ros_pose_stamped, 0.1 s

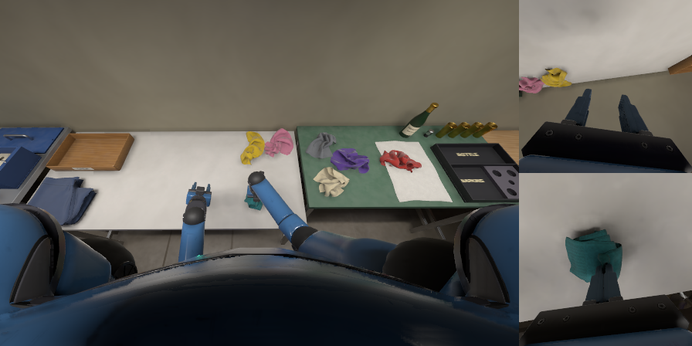R 444 12 62, 0 0 -100, -6 -100 0, 4. L 449 273 208, 81 18 -56, 1 95 32, 50. Base. Head 0 60. Camera 97 0 950, 50 0 -87, 0 -100 0
right_pose: {position: {x: 0.4441, y: 0.0120, z: 0.0622}, orientation: {x: 1.000, y: -0.029, z: -0.001, w: 0.002}}
right_gripper: {position: 0.0044}
left_pose: {position: {x: 0.4494, y: 0.2734, z: 0.2078}, orientation: {x: 0.075, y: 0.880, z: 0.141, w: 0.448}}
left_gripper: {position: 0.0502}
base: {forward: 0.0000, left: 0.0000, turn_left: 0.000}
head: {pan: 0.001, tilt: 1.048}

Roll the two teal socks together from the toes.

right_pose: {position: {x: 0.4447, y: 0.0129, z: 0.0620}, orientation: {x: 1.000, y: -0.029, z: -0.001, w: 0.002}}
right_gripper: {position: 0.0000}
left_pose: {position: {x: 0.4494, y: 0.2736, z: 0.2080}, orientation: {x: 0.075, y: 0.880, z: 0.141, w: 0.448}}
base: {forward: 0.0000, left: -0.0001, turn_left: 0.000}
